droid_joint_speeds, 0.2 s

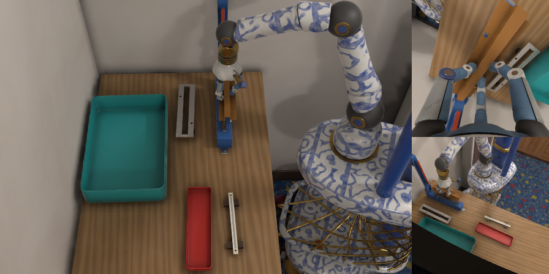R joints 15 17 21 99 -6 65 -11, 497 22 138, 1 1 -100, 94 33 1, 27, tips 0 -17 148, 19 14 149, -20 14 150. Torso joints 398. Camera 159 1132 1448, 21 -56 -80, -94 -33 -2

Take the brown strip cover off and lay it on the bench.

[0.18, -0.43, -0.03, 0.63, 0.14, -0.24, -0.23, 0.92, 0.000, 0.000, 0.000, 0.000, 0.000, 0.000, 0.000, 0.000, 0.000, -0.001]
